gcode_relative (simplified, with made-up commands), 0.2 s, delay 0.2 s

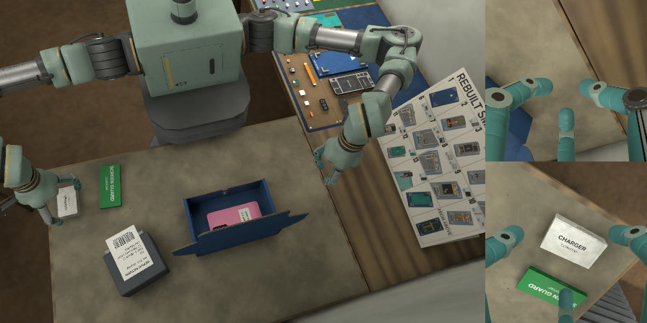R 344 -429 922, 0 0 -100, -100 2 0, 96, tips 0 -56 146, 49 28 146, -49 28 146. L 469 281 974, 6 -4 -100, 0 100 -4, 33, tips 0 24 146, 21 -12 147, -21 -12 146. Base. Camera 710 -94 1769, -38 18 -91, 29 96 7

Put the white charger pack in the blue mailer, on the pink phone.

T1 G91 G1 X0.3 Y0.5 Z0.3 A0.0 B0.0 C0.0 S96.6
T2 G91 G1 X0.0 Y0.0 Z0.0 A0.0 B0.0 C0.0 S33.0
